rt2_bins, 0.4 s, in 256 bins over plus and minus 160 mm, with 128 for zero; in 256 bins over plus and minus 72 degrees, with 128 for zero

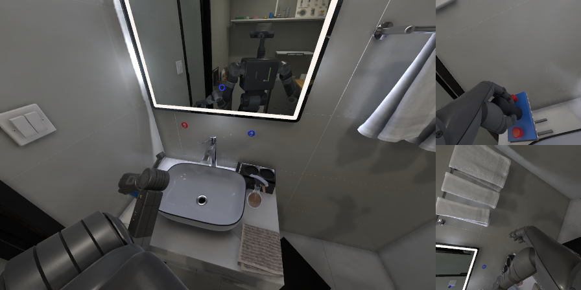R 384 -363 1127, 41 91 9, 85 -35 -39, 96, tips 15 -12 123, 21 106 124, 4 106 125, -13 107 122, -28 104 102. L 187 573 927, 13 41 -90, 51 -81 -30, 18, tips 16 -30 124, 24 -63 125, 7 -64 125, -10 -43 56, -22 -41 51. Base. Head 35 36. Camera 68 50 1439, 65 47 -60, 58 -82 -1

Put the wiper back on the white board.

0 128 128 128 128 128 128 0 128 128 128 128 128 128 128 128 128 128 128 128 128 128 128 95 153 64 99 135 137 247 128 128 128 128 128 128 128 128 128 128 128 128 128 128 128 128 128 128 128 128
